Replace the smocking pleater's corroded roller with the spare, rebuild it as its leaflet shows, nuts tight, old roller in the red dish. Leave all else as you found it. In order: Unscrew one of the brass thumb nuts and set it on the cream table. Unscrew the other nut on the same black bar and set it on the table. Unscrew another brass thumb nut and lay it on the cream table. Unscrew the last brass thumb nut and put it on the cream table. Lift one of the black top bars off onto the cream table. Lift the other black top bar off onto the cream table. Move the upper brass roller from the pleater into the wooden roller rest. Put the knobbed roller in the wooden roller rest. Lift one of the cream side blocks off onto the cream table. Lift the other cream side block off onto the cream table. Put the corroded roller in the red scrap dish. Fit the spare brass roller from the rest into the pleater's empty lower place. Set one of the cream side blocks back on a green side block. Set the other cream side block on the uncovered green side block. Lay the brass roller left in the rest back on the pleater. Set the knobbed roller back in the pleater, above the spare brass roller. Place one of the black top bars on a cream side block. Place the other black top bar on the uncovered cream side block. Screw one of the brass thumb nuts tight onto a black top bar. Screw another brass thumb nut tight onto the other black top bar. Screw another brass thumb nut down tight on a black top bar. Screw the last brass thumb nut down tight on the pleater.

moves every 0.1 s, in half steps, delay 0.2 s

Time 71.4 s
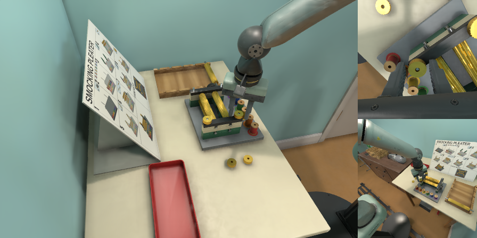C545 R542632381500600500421500562035e614520367

R500502500500618500500
R500500500500616500500
R500500500500616500500
R500500500500618500500
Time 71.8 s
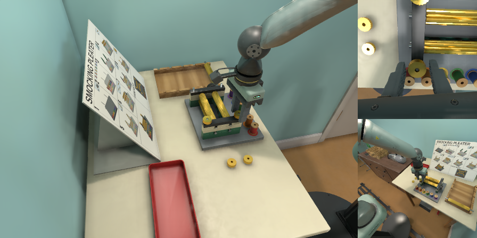C545 R542633381500600500488500599035e612520362

R500500500500618500500
R500500500498618501500
R500500500498618501500
R500500500500618500500
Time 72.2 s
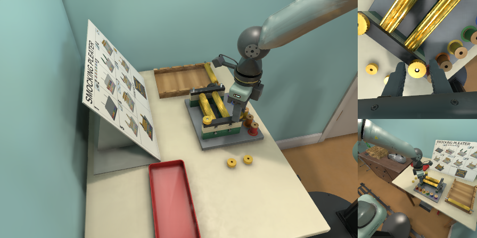C545 R542632381500600500570500571035e611520356

R500500500500618500500
R500500500500618500500
R500500500499618498500
R500500500500616500500
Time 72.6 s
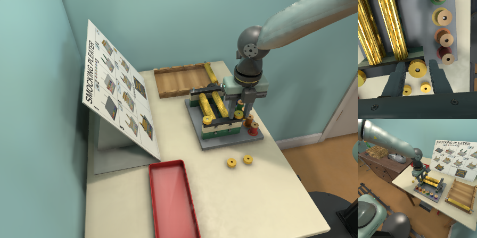C545 R542632381500600500598500478035e609522350

R500500500500600500465
R502500499500518500500
R500500500500430500500
R501500502500390500500
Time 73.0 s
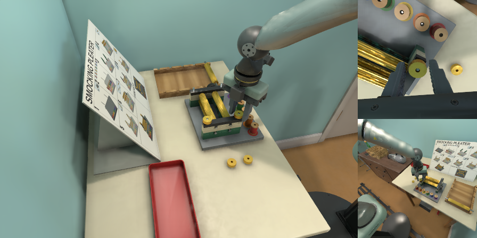C545 R542633381500600500570500429035e608523345

R500500500500382500500
R500500500500382500500
R500500500500382500500
R500500500500382500500
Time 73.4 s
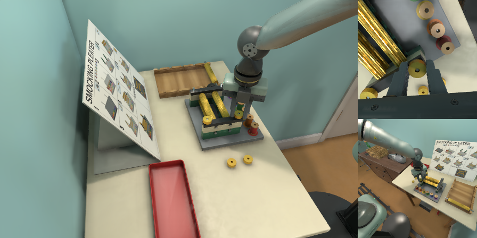C545 R542632381500600500600500496025e610521352

R500500500500382500500
R500500500500382500500
R500500500500382500500
R500500500500382500500
